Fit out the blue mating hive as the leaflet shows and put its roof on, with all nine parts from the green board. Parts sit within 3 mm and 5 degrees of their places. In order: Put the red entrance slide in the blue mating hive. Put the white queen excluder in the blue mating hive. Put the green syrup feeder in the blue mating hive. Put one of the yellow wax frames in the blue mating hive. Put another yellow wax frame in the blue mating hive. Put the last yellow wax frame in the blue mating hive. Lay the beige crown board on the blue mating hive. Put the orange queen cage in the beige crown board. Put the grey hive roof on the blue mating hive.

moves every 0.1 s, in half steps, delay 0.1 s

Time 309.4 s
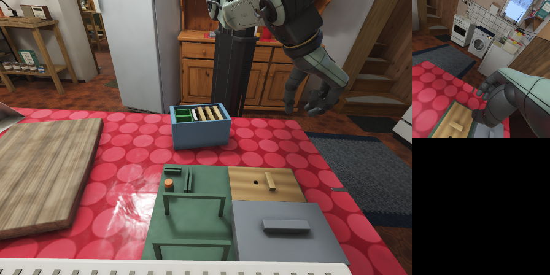C537 R564554360501599516600499500034t520529648i530583650m508583650r486548580e516505430

R500554500e500540500
R500550500e500538500
R500540500e500536498
R500538500e500536498
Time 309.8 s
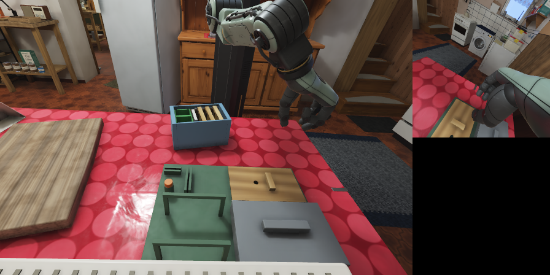C537 R564565360501599516600499500034t520529648i530583650m508583650r486548580e516513430

R500538500e500538498
R500542500e500540500
R500544500e500540500
R500542500e500538498
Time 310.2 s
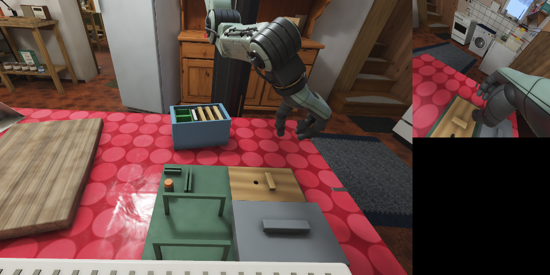C537 R564574360501599516600499500034t520529648i530583650m508583650r486548580e516522430

R500538500e500538498
R500540500e500538498
R500542500e500538498
R498544500e500538500
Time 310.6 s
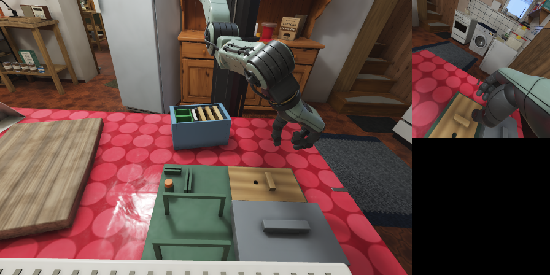C537 R564582360501599516600499500034t520529648i530583650m508583650r486548580e516531430

R500540500e500536500
R500538500e500536498
R500538500e500538498
R500540500e500540498
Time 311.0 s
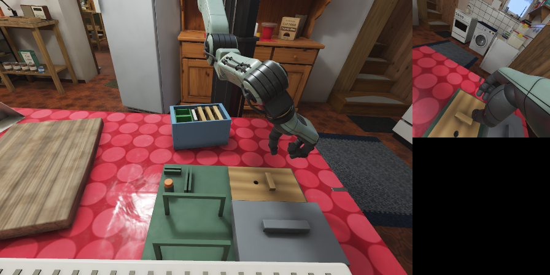C537 R564591360501599516600499500034t520529648i530583650m508583650r486548580e516539430

R500540500e500540498
R500540500e500538498
R500540500e500538498
R500542500e500538498
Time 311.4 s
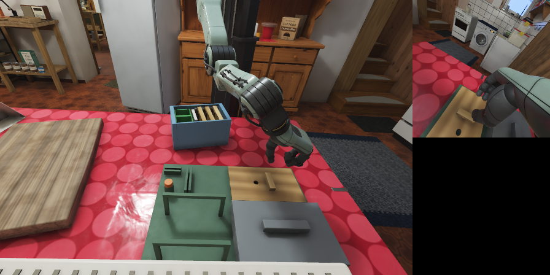C537 R564599360501599516600499500034t520529648i530583650m508583650r486548580e516548430

R500542500e500538498
R500538500e500538498
R500530500e500538498
R500520500e500528498
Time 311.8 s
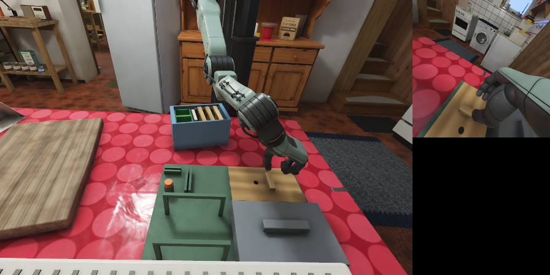C537 R564608360501599516600499500034t520529648i530583650m508583650r486548580e516557430

R500510500e500512498
hold
hold
R498518502
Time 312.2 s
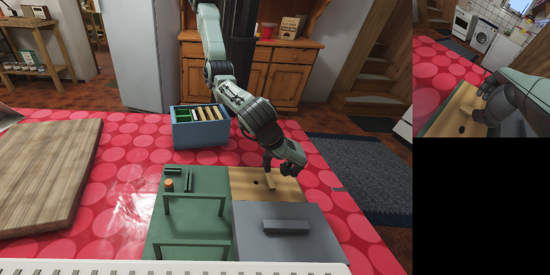C537 R564609360501599516600499500034t520529648i530583650m508583650r486548580e516561430

R498532502
R498538502
R498538502
R498538502500498500500
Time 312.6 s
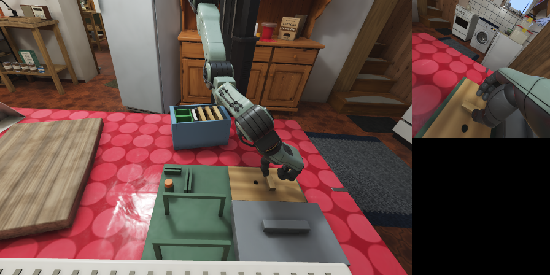C537 R564615361501599516600499500034t520529648i530583650m508583650r486548580e516561431

R498536502
R500532502
R500528502
R500518502
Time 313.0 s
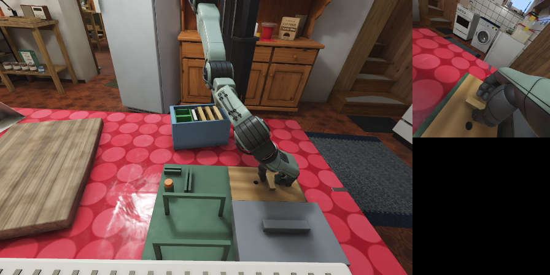C537 R564622361501599516600499501034t520529648i530583650m508583650r486548580e516561431

hold
hold
Rt500501500i500499500m500499500
Rt500505500i500496500m500495500
hold
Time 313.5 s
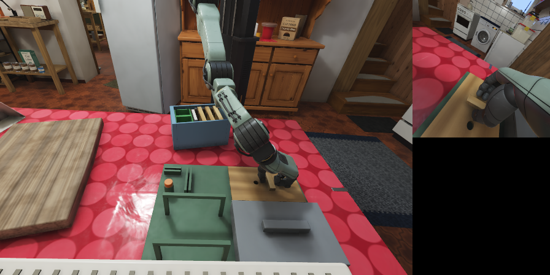C537 R564623361501599516600499501033t520530648i530582650m508582650r486548580e516562431

Rt500504500i500496500m500495500
Rt500503500i500496500m500496500
Rt500503500i500496500m500496500
Rt499503500i500496500m500496500
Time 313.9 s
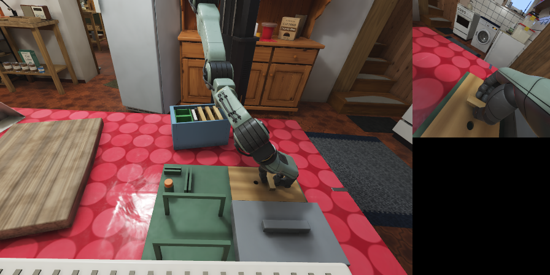C537 R564623361501599516600499501022t520535648i531576650m508576650r486548580e516562431

Rt499504500i500496500m500496500
Rt500499500i500496500m500496500
Rt500501500i501500500m501500500
Rt501512497i499496498m500496498r500500498
R498504498t502524493i498491497m499491496r500500496
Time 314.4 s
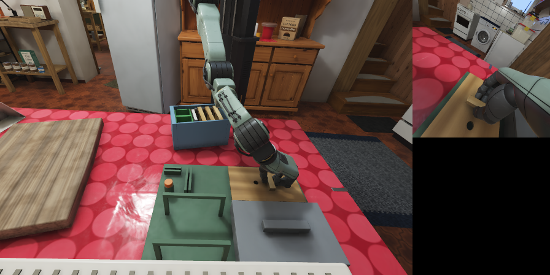C537 R564623361501599516600499501018t520536649i531573650m508573650r486548580e516562431

Rt503530488i498486495m499487494
Rt503528489i498486495r500500496
Rt503528489i498485495m499486494r500500497
Rr500500497
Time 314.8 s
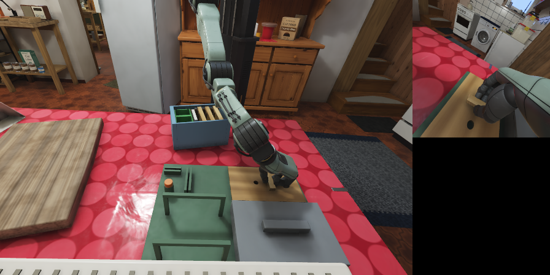C537 R564624361501599516600499501014t520539648i531573650m509572649r486548575e516562431

Rr500501497
R500502500
R500498500r500501497
R500488500e502484500
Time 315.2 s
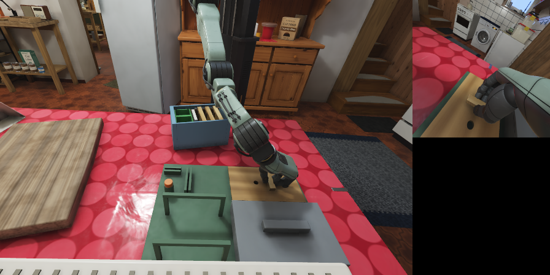C537 R564624361501599516600499501014t520539648i531572650m508572649r486549572e516562431

R500476500r500501497e502470498
R500466500e502462498
R500460500e502460500
R500452498r500501499e502458500
